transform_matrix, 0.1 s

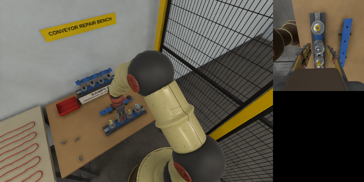R 484 153 121, -1 0 -100, 96 26 0, 60. Base. Camera 49 171 937, 59 -19 -79, -30 -95 0
matrix: -0.265 0.964 -0.005 0.484 0.964 0.265 0.004 0.153 0.005 -0.004 -1.000 0.121; gripper: 0.060
base: 0.000 0.000 0.000

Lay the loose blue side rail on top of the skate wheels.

matrix: -0.265 0.964 -0.006 0.484 0.964 0.265 0.003 0.154 0.004 -0.005 -1.000 0.141
